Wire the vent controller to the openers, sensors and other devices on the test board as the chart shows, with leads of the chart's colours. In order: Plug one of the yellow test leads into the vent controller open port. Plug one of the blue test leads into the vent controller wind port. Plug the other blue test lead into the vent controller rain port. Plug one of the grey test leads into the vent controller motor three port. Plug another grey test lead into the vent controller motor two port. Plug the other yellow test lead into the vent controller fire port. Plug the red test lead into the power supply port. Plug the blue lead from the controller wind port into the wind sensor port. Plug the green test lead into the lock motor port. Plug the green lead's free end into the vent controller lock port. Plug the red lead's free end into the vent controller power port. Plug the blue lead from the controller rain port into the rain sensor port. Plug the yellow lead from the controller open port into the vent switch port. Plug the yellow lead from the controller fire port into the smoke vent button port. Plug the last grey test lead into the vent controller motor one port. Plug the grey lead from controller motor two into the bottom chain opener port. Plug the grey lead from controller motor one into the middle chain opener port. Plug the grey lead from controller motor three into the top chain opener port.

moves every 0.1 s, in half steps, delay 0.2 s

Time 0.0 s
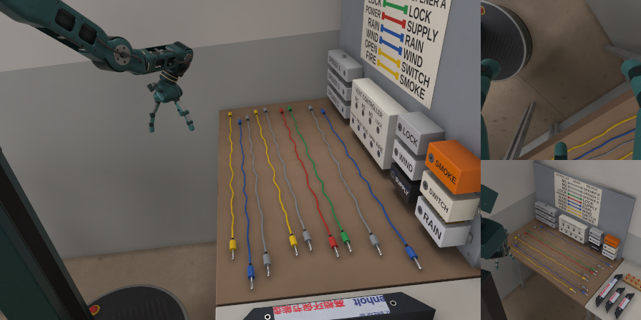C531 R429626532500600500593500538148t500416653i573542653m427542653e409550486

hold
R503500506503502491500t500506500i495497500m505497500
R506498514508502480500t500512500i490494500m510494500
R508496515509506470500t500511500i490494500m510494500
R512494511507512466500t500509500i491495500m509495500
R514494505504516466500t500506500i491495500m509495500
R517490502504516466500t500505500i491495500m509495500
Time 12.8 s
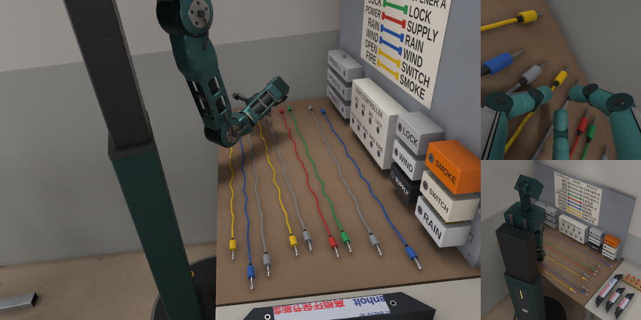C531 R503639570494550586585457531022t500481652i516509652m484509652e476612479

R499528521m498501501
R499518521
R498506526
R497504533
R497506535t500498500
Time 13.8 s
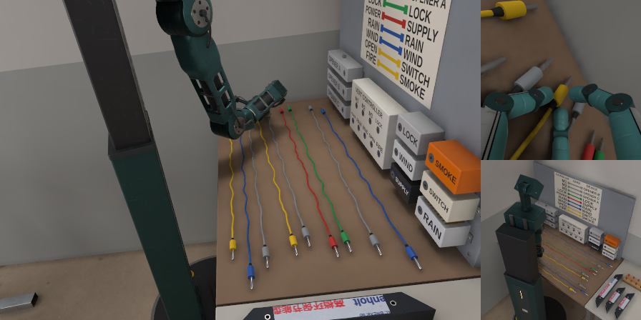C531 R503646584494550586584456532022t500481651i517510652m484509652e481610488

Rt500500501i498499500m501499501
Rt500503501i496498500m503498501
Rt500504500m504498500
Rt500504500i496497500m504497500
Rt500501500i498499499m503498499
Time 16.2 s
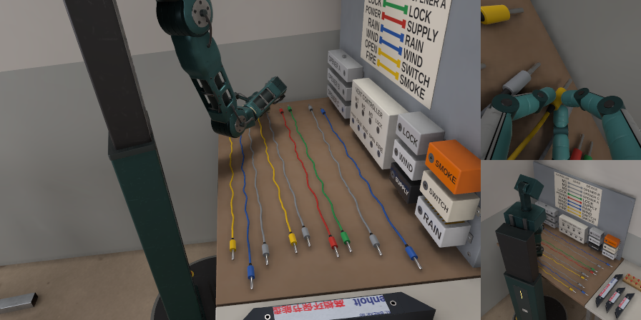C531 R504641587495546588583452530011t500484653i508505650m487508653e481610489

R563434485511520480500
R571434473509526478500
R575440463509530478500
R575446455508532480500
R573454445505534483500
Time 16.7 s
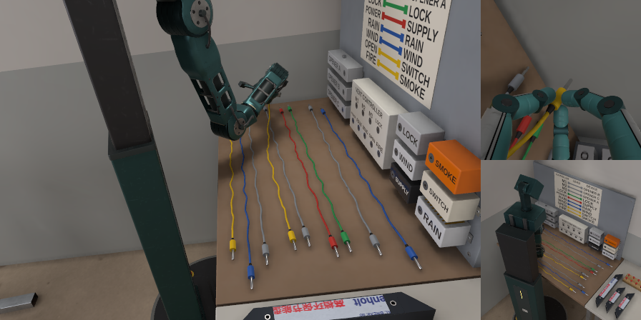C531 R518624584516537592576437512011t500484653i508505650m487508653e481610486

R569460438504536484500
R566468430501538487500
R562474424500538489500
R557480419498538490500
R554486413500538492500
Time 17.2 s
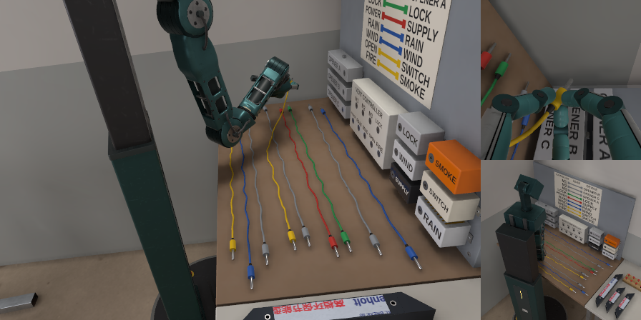C531 R538613568549530582566426487011t500484653i508505650m487508653e478612479

R549492409498540493500
R545496405497540494500
R539500402496540496500
R536504400496540499500
R532510398494538500500
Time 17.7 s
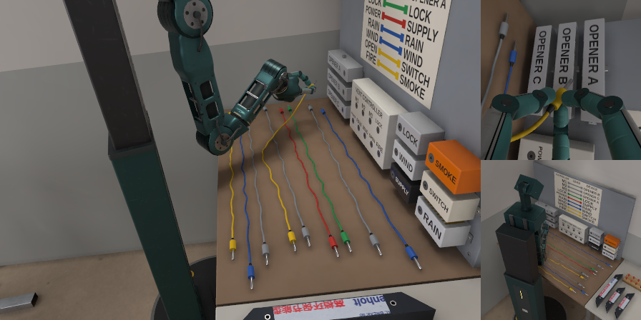C531 R552610544575527560554422468011t500484653i508505650m487508653e471613472

R528512397494538500500
R522516397493540502500
R519520397494540503500
R516524398493538504500
R513524398493538504500
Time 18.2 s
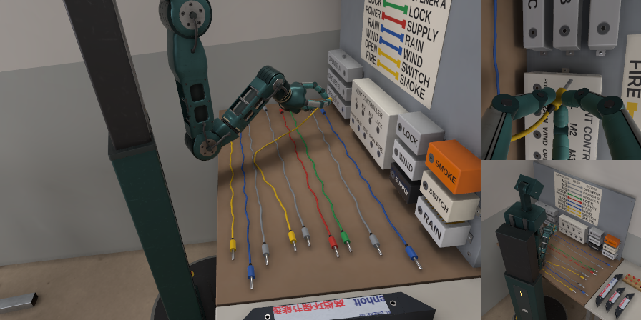C531 R560613516591530529541420455011t500484653i508505650m487508653e462613467

R513528398493538504500
R512532399492538506500
R512532405493536507500
R513534416493532507500
R518540440495524509500
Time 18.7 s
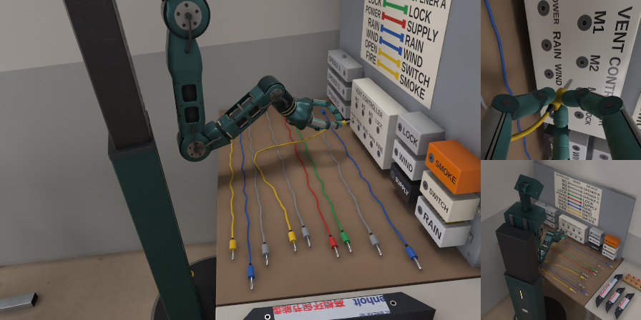C531 R563621488594535496528419449011t500484653i508505650m487508653e456613466

R523542467496516510500
R522536485496508510500
R520528494497504509500
R511516500
R506506500
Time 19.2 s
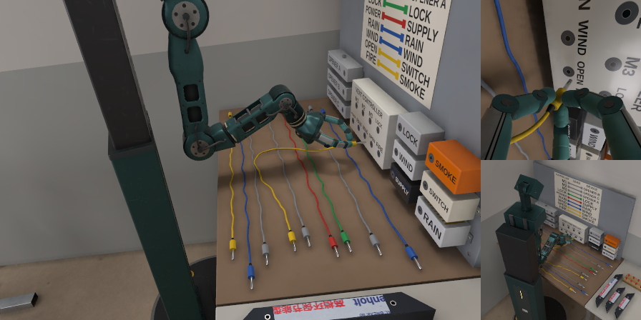C531 R568630476589542480526419448011t500484653i508505650m487508653e459613467

R500502500
hold
hold
R506498503500496503500
R510496504500492506500
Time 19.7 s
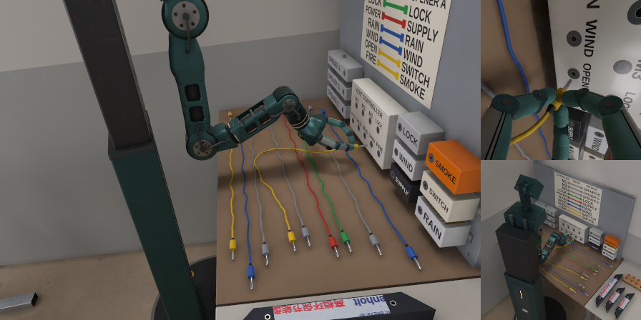C531 R569632476588543480527419448011t500484653i508505650m487508653e461613468

R516496504
R519500504
R520500502
R518500501
R511500500
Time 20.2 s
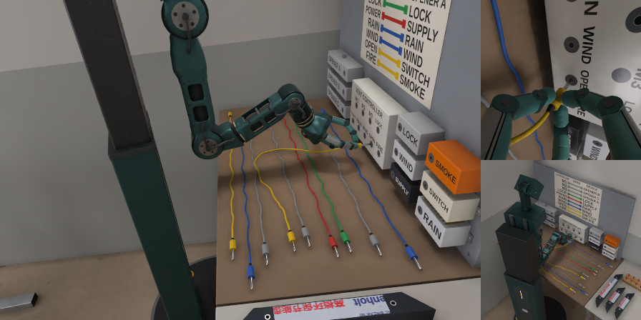C531 R573632477588545483531420449011t500484653i508505650m487508653e465614469

hold
hold
Rt500503498m504497498
Rt500501499m501499499
Rt500499500m499500500
Rt500499500i501501500m499501500
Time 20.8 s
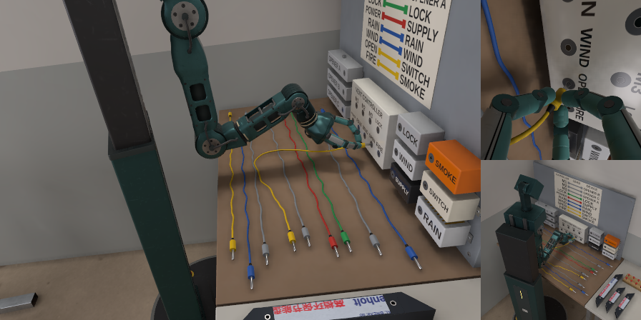C531 R575632477588545483531420449011t500483653i508505650m487508653e468614469

Rt500498500i502501500m498501500
Rt500498500i503502500m498501500
Rt500496500i504502500m497502500
Rt500497500
Rt500499500i504502501
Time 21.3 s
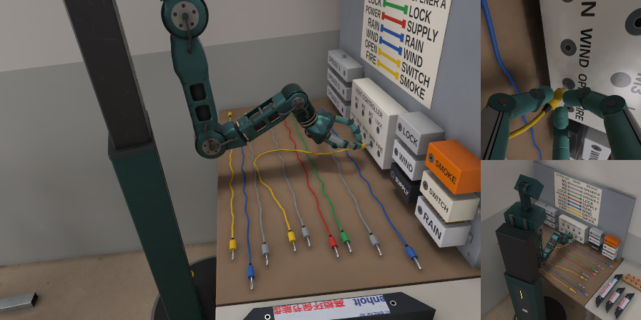C531 R575632477588545483531420449017t500480653i511506650m484509653e468613469

Ri504502502
R500500500499498499500i504502502
R500506497500494489500t500501499
R497514494501488476500
R494518492502486472500i501501500
R494514492502486472500
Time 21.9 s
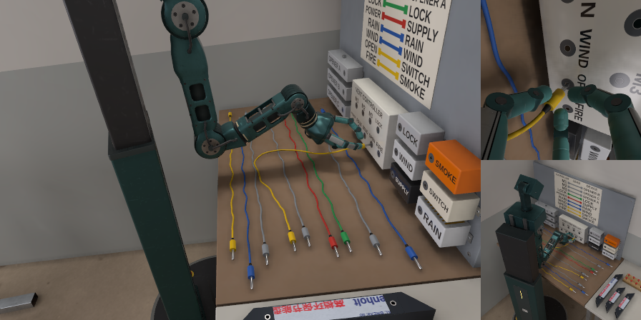C531 R575632477589542484529419449024t500479653i516509652m482510653e466614469

R497508494501492482500
hold
hold
hold
R499502499
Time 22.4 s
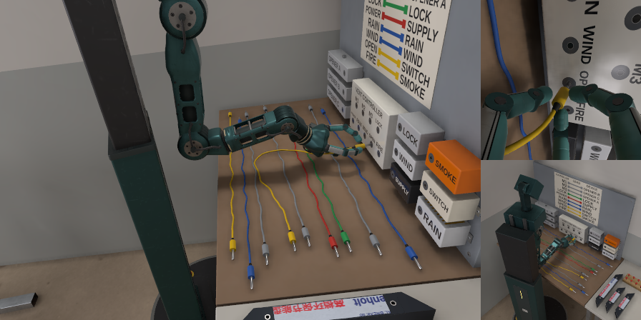C531 R574634476597525493518415451024t500480652i517510652m482510653e456613468

R499504499t500502500i498499500m503498499
Rt500504500i496498500m505497499
Rm505497500
R500502500t500504500i496498500m504498500
Rt500504500i496498500m504498500
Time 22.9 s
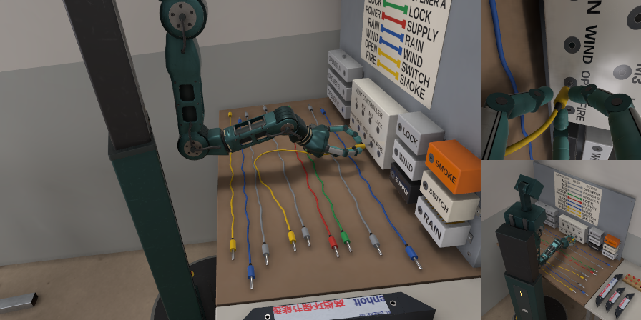C531 R574635475597525493518415451020t500481652i516509652m485509652e456613468

Rt500504500i499500500m504497500
Rt500503499i495497498m505497498
Rt500512494i484491491m515491491
Rt500516491i478487486m520488486
Ri479488487
Rt500515492
R500498500500500500500
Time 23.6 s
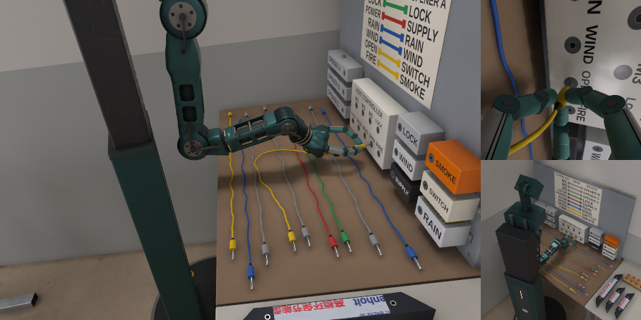C531 R574635476597525493518415451010t500486652i512507652m489506652e456613468

R501494501
R507494501
R516496501
R523498499t500516492i479488487m520488487
R527498500t500518490i477487484m522487484
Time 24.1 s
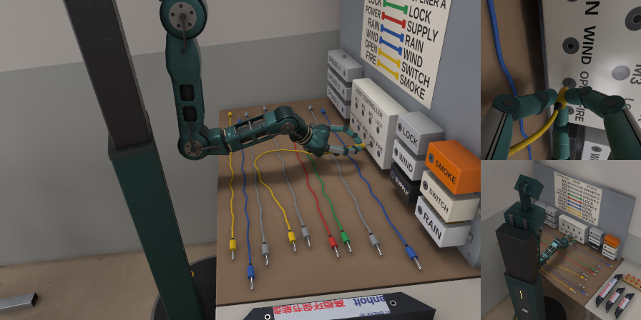C531 R574635476596525493519415451010t500486652i512507652m490506652e457613468

R531498502t500520489i474485482m525486482
R531500502t500521488i473485481m526485481
R537498502
R540500501t500520489
R537500502
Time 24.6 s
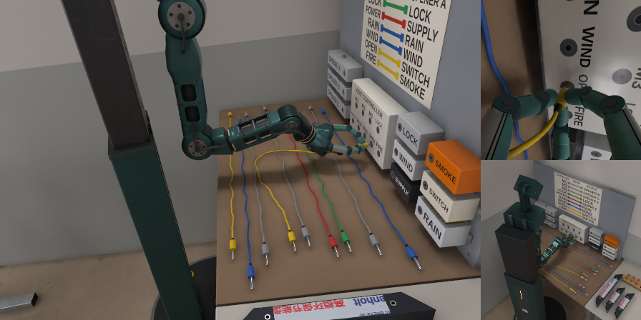C531 R577634476596526493519415451009t500487651i512507652m490506652e460613468

R521500501
R510500501
R503500500
R503500500
hold
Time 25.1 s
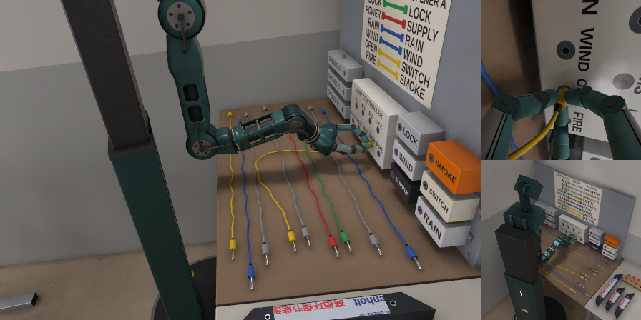C531 R580634476596525493518415451009t500487652i512507652m490506652e463613468

hold
Rt500518490i476486484m523487484
Rt500508495i488493492m511494492
Rt500496500i502501499m497502499
Rt500492501i507504501m492505501
Rt500491501i508504501m491505501
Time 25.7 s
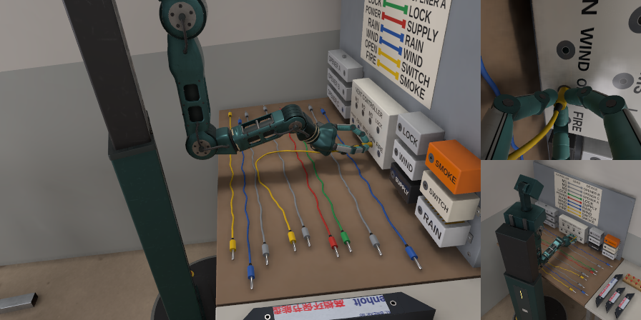C531 R580634476597525493518415451010t500487652i512507652m489506652e462613468

Ri507504501
Rt500498500i502501500m497502500
hold
R497498500t500501500m501500500
R493496502
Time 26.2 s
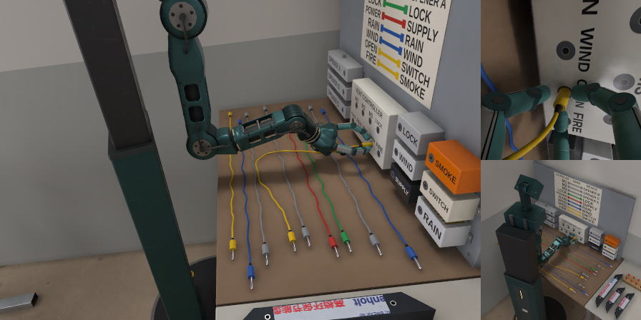C531 R580634476597525493518415451029t500477652i520511652m480511652e462613468

R485490505
R475482509
R467472515501496501500
R464462521503490503500
R467462532504484507500
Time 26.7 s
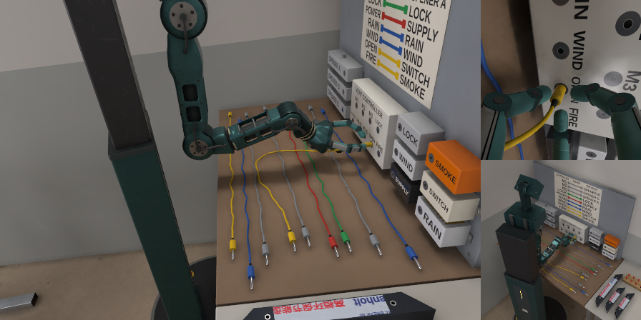C531 R576631477596525493519415451027t500478652i519511652m481511652e460613468

R475468548506476511500
R481478562508470515500
R487484570508468515500
R490490575508468515500
R491492580509468514500
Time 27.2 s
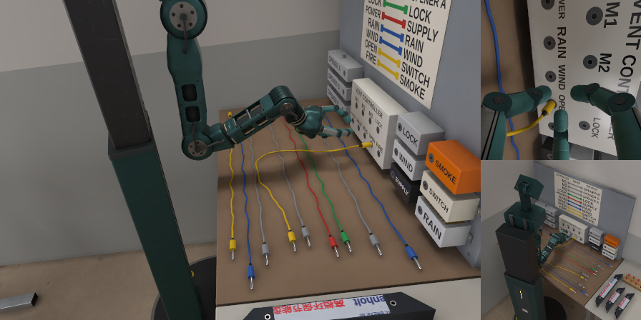C531 R569624489593534513536420452027t500478652i519511652m481511652e459613468

R492496582510468515500
R494500585509468517500
R497504585508468515500
R499506586508468515500
R499508586509468517500
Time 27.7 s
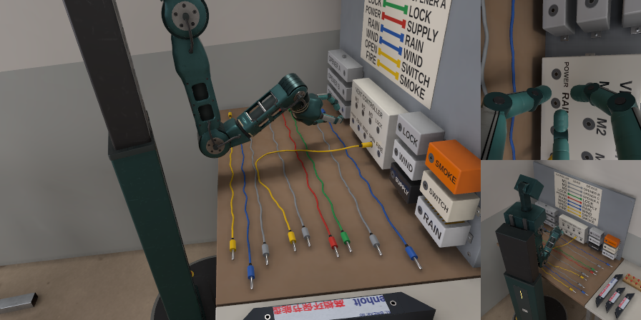C531 R566623511580544540559430459027t500478652i519511652m481511652e470613469

R500508588509468517500
R502512586508468515500
R503514585508468515500
R503518582510468515500
R503520579510468515500
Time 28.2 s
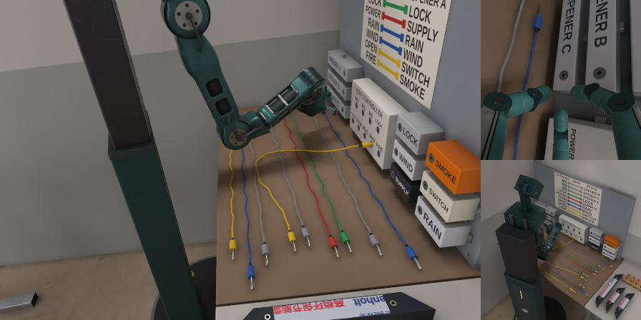C531 R566626535559550564577442474027t500478652i519511652m481511652e485611474

R504524572508470515500
R504528566508470515500
R503532555506476511500
R503532538504486507500
R501526520502494504500
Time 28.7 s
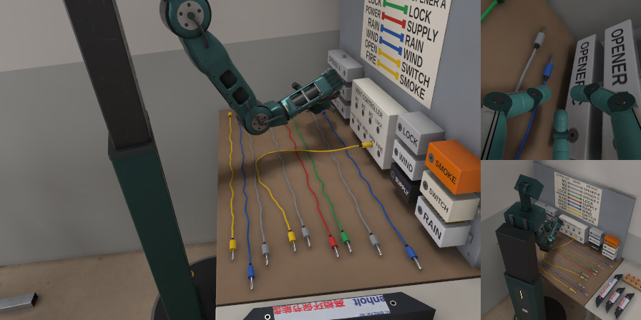C531 R566632555532550580589454493027t500478652i519511652m481511652e501605482

R500514506
hold
hold
hold
R500500500
R500502506
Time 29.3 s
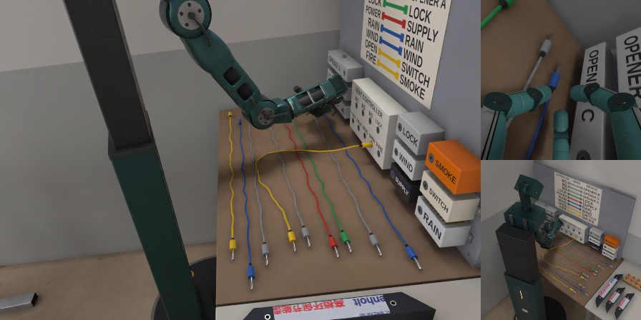C531 R566636559527550582590457496027t500478652i519511652m481511652e505602485

R507510531500506500500
R516522556499510499500
R519530562
R517530549
R512526531500502500500
R506522514
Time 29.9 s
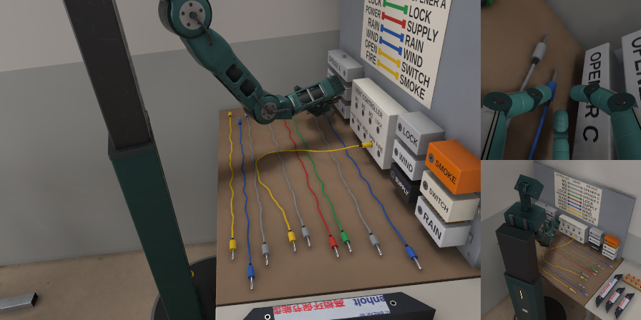C531 R568640568531550581590456493027t500478652i519511652m481511652e508600490

R502516504
R500510503500502500500t500502500i498499500m502499500
R500506503500516500500t500501499i498499499m502499499
R497504503499530501500t500504498i494496497m506496497
R493502502499536501500t500508497i489494495m511494495
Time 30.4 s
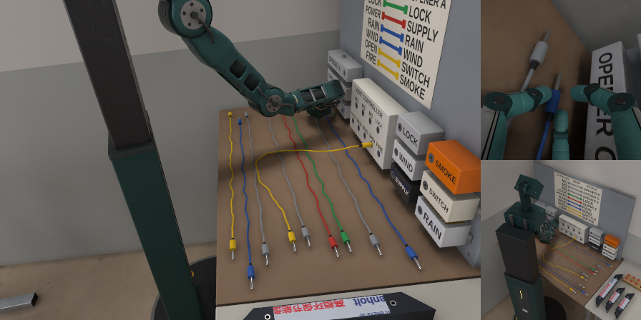C531 R570645572532550580589456491026t500479652i519511652m481511652e511597493

R494500500500536500500t500509496i488493494m512493494
R497500500501524499500t500508497
Rt500504499i499500500m505497498
Rt500502500i505503504m501499500
hold
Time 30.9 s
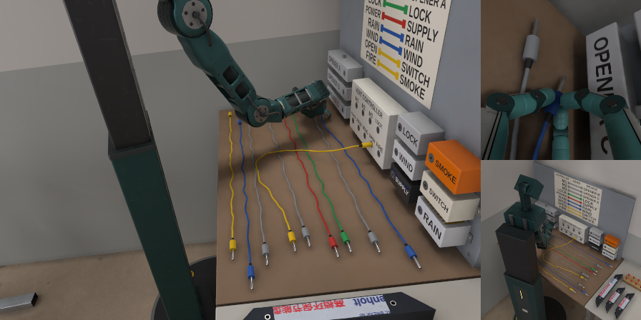C531 R570646572552551569584456468009t500483650i506504646m488507650e500603491

Rt500503499i503502502m502499499
Rm503498499
Rt500502500i502501501m501499500
Rt500498500i505503502m498501501
Rt500496501i507504503m495503502
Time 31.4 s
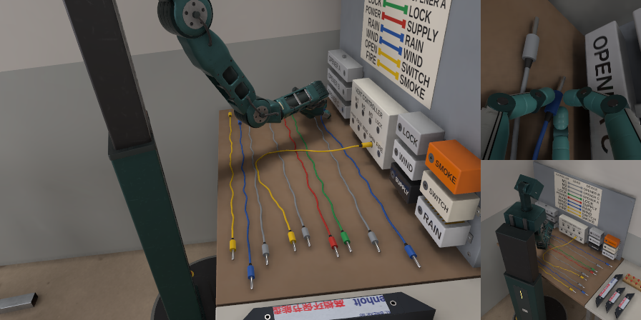C531 R570646572552550569584456468014t500483651i511506650m487508650e500604491

hold
Rt500496501i504502501
R500502500500498500500m497502501
R501502501500486500500
R503502500500470500500t500497501
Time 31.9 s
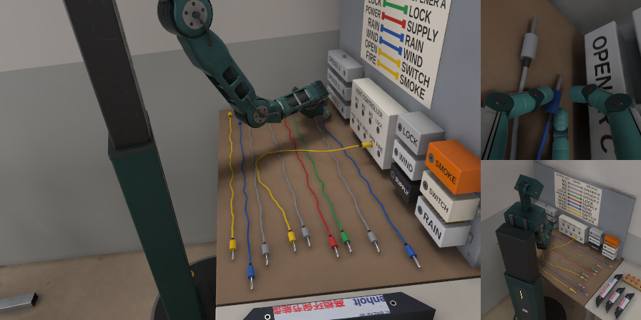C531 R570646572553550569584456468023t500480652i518510653m483510652e500604491

R504502498499462501500m497501501
R504502498499464501500
R501502499499476501500t500497502
hold
hold
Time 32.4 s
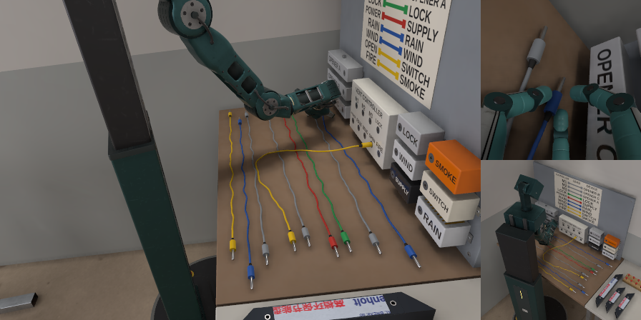C531 R570645572535550579589456488026t500479652i519511653m482511653e509598493

R500504500500500500500t500497501
R500504500m499501500
hold
hold
R498504496t500497500
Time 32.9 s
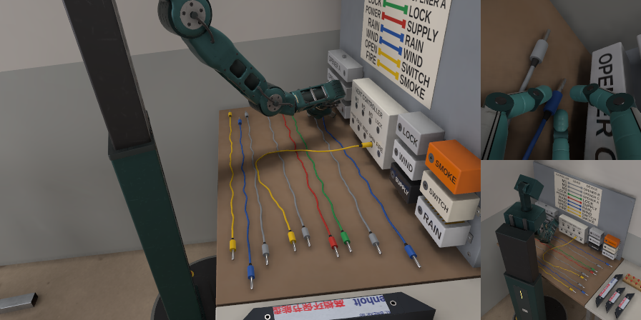C531 R570645572531550581590456492027t500479653i519511653m481511653e511596493

R497504494t500502500i497498500m502499500
R497504494t500505500i495497500m504498500
Rm504498500
Rt500505500i495497500m504498500
Rt500505500m504498500
Rt500501499i498499499m501499499
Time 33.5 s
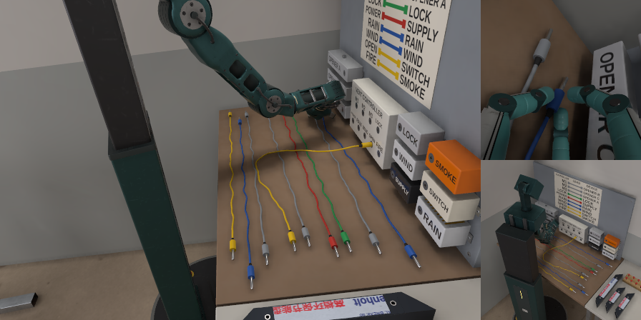C531 R570646571531550581590456492019t500483653i515508653m484509652e510597492

Rt500504497i495497497m505497497
Ri497498497
Rt500504499i497498499
hold
hold
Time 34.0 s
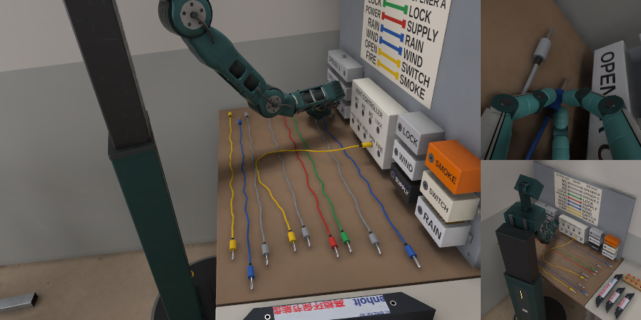C531 R570646571531550581590456492012t500485652i509505650m486508652e510597492

hold
hold
R500490500
R499478499
R494464497
